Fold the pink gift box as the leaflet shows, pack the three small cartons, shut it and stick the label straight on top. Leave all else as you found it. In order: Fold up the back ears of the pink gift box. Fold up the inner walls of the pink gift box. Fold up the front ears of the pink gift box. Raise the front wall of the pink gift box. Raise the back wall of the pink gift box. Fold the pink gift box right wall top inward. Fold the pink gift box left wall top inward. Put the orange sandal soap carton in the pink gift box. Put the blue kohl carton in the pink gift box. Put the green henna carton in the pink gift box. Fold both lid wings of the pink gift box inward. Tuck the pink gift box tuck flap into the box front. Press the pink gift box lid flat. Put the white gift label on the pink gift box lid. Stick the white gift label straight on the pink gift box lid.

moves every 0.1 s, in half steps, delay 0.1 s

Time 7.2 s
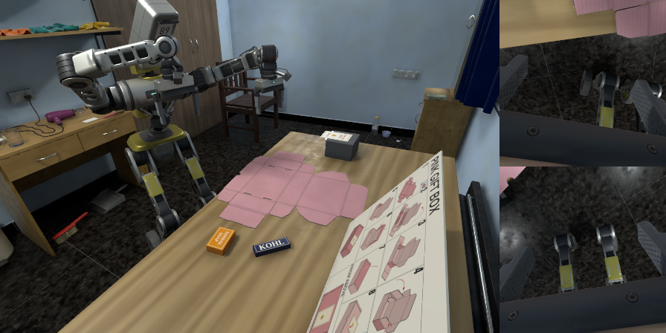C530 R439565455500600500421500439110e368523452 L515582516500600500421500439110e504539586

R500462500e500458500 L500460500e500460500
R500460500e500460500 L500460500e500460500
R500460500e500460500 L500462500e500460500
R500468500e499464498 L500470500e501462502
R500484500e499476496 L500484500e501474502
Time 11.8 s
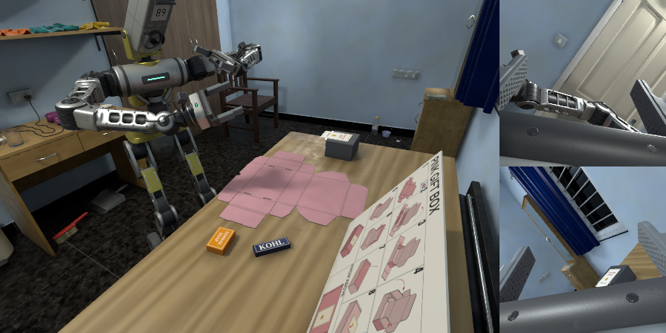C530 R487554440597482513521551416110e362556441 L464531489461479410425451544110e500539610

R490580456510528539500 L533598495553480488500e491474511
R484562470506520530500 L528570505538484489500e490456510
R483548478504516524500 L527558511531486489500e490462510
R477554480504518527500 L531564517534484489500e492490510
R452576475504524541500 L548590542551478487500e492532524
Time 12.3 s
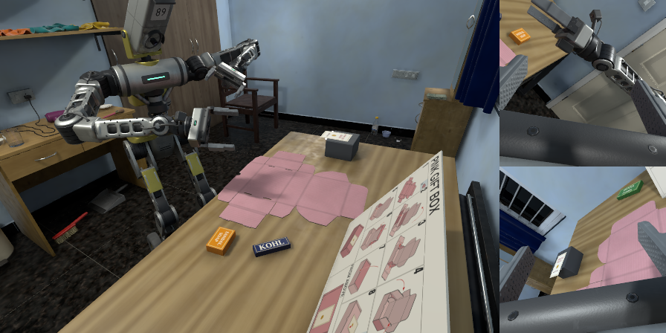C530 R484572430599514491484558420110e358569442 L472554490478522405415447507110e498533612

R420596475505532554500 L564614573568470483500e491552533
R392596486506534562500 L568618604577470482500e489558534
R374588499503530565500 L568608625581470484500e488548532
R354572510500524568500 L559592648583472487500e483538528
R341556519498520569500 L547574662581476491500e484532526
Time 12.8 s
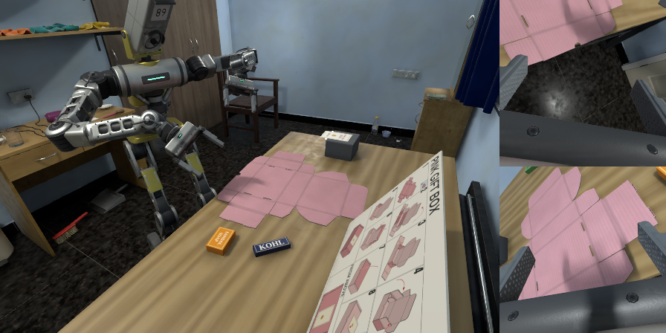C530 R457596426572561467437539433110e344568441 L489583515507577437414472457110e494547622

R359536521496516558500 L531548641569480494500e486520522
R394518514495512542500 L521526606550486495500e492510513
R440508507497508524500 L513510559528492498500e497502507
L505504521
R498502501 L504500502502498499500
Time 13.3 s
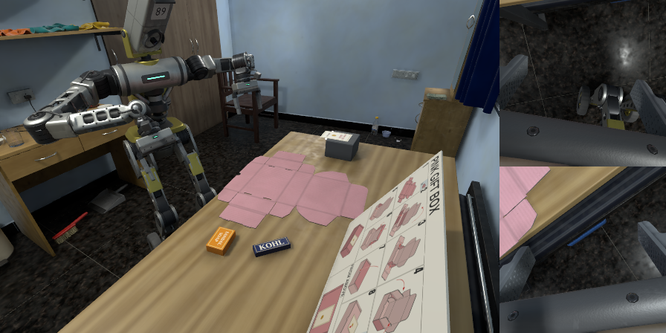C530 R429602430540581458420509441110e337563440 L494592543515597479420499440110e491551626

hold
hold
hold
B500500497
B500500485
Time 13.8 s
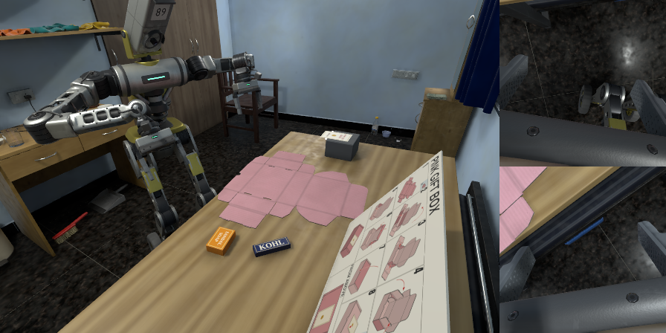C530 R429602430540581458420509441110e336563440 L495592543516597479420500439110e492551625

B500500469
R496500498 L499500498 B500500453
L498500497 B500500441
B500500435
B500500434
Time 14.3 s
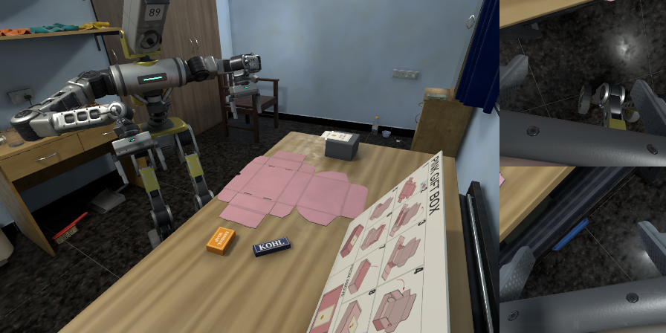C530 R405602423532581451410509456110e316563450 L490592522512597476411500455110e502551604

R500500500 B500500439
B500500448
B500500462
R502500501 L502500501 B500500478
R503500500 B503500493
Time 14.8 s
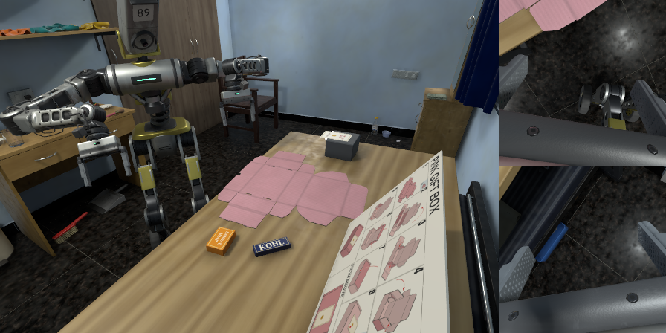C530 R382602421523581447404509472110e299563462 L483592504507597475404500470110e508551584

R504500501 L502500501 B512500500
B526500502
B540500501
B550500500
B557500499
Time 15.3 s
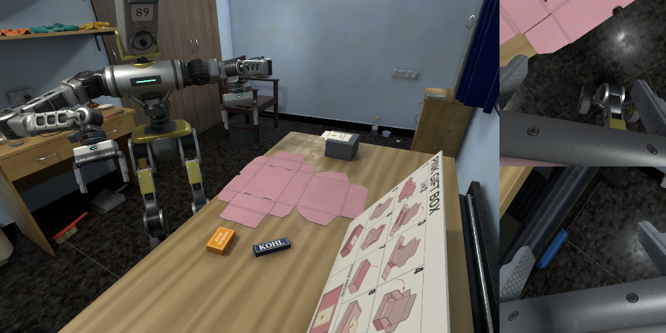C530 R386602409523581446404509472110e302563453 L487592492507596475404500471110e512551573

B560500499
B559500500
B554500500
B546500500
B534500500
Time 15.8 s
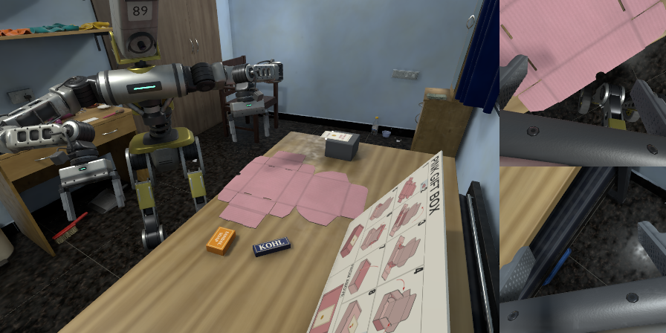C530 R395602379523581447404509472110e311563423 L496592462507597475404500471110e521551543

B520500500
R499498502500500500500 B507500501
B500500507
B498500518
B499500529
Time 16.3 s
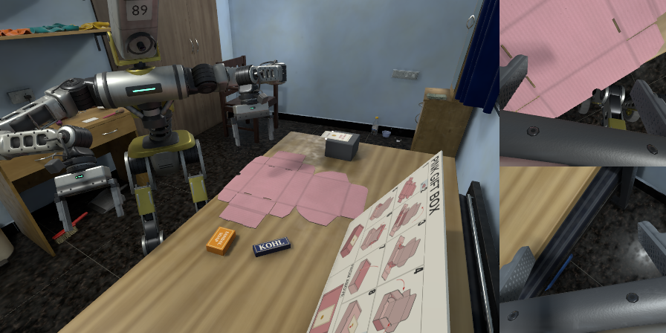C530 R399602371523582447405509471110e315563413 L499592456508597475405500469110e524551534

R502500501 L502500501 B500500540
R502500501 B501500550
L500500503 B501500558
R503500500 B500500565
B500500571
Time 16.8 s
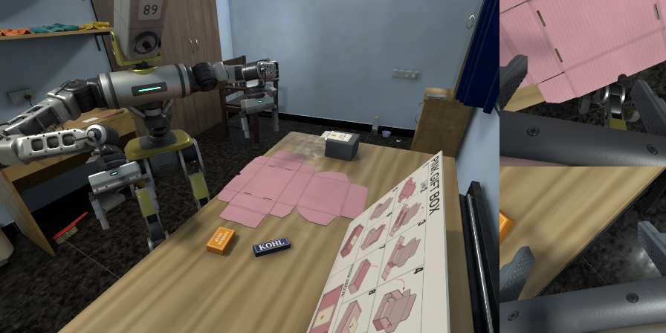C530 R424602375533582452411509454110e331563401 L506592476512597477412500453110e517551555

R501498501500498500500 B500500575
B500500577
B500500578
L501500502 B500500577
B500500574
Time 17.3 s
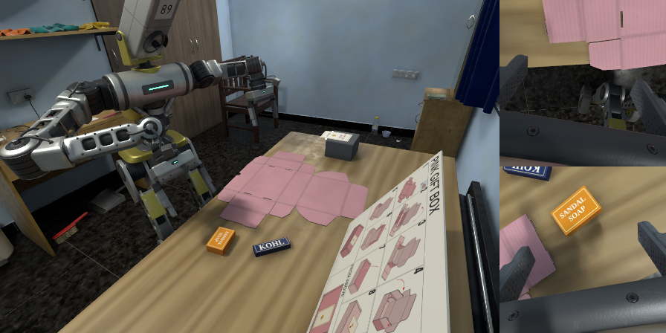C530 R464602390546582465431509428110e371563385 L510592512519596481431499428110e494552593

L500500500502498499500 B500500570
B500500564
B500500557
R499500498 B500500549
B500500539
